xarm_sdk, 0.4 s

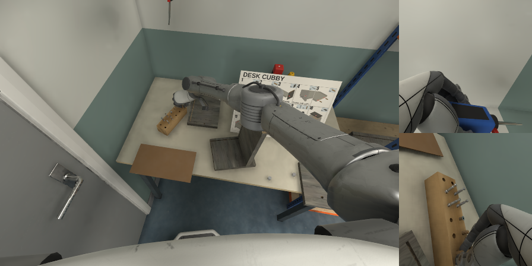R 788 23 862, 43 0 -90, 0 100 0, 0, tips 17 41 135, 17 60 135, 7 47 71, -11 45 62. L 810 13 1397, 27 60 -75, -96 21 -18, 35, tips 14 -24 133, 24 -75 136, 6 -75 136, -12 -72 132. Base. Head -5 56. Camera 129 -7 1584, 55 -5 -83, -9 -100 0
right.set_servo_cartesian([788.0, 22.9, 862.5, -179.8, 25.3, -179.8])
right.set_gripper_position(0)
right.move_thumb(16.9, 40.9, 134.8)
right.move_index(17.4, 60.0, 135.4)
right.move_middle(7.3, 47.3, 71.4)
right.move_ring(-10.7, 44.6, 62.4)
left.set_servo_cartesian([809.6, 13.4, 1396.8, -166.4, 39.5, -93.7])
left.set_gripper_position(286)
left.move_thumb(14.2, -23.7, 133.2)
left.move_index(24.2, -74.9, 135.9)
left.move_middle(6.0, -74.7, 136.4)
left.move_ring(-11.6, -71.9, 131.8)
base.move(0.0, 0.0, 0.0)
head.move(-5.1, 55.9)

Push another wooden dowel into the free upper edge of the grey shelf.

right.set_servo_cartesian([786.2, 23.4, 877.8, -180.4, 25.2, -180.0])
right.move_thumb(18.0, 50.9, 131.5)
right.move_index(18.1, 51.7, 132.4)
right.move_middle(7.3, 48.3, 68.4)
right.move_ring(-10.7, 45.1, 61.2)
left.set_servo_cartesian([810.0, 13.8, 1397.3, -166.4, 39.4, -93.7])
left.set_gripper_position(164)
left.move_thumb(28.2, -83.7, 98.2)
left.move_index(21.4, -37.9, 119.9)
left.move_middle(6.9, -55.7, 129.4)
left.move_ring(-11.5, -61.9, 127.8)
base.move(0.0, 0.1, 0.0)
